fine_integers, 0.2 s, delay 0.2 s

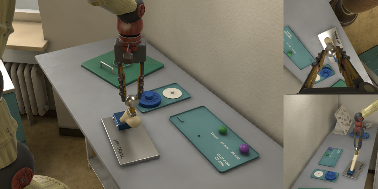R 445 226 1133, 0 0 -100, -88 47 0, 36. Base. Camera 53 -625 1759, 37 74 -56, 89 -45 0
44451,22628,113316,-16138,26917,-23,3562,0,0,0

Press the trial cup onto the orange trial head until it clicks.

44255,22533,111677,-16127,26917,-16,3562,-1,-5,0
